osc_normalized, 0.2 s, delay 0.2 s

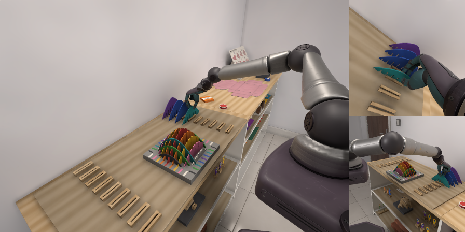R 686 -119 90, 7 2 -100, 96 26 7, 14, tips 15 33 124, 24 61 125, 6 61 125, -10 40 66, -21 39 59. Base. Camera 14 503 524, 71 -52 -48, -61 -79 -5

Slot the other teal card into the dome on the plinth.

[0.002, 0.002, 0.001, 0.000, 0.000, 0.000, 0.82, 0.001, 0.035, 0.001, 0.000, -0.034, 0.000, 0.000, -0.024, 0.000, 0.000, 0.000, 0.000, 0.000, 0.000, 0.000, 0.000, 0.000, 0.000]
